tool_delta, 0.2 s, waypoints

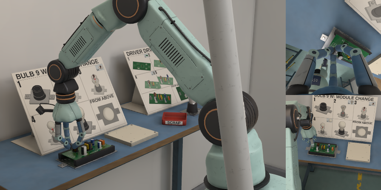R -235 542 1318, 3 100 4, 65 -5 76, 9, tips 0 -7 145, 14 7 146, -13 7 146. Camera 607, 0 27 96, 100 0 0

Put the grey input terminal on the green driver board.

R499497512500500501491t500506497i488496494m511497495
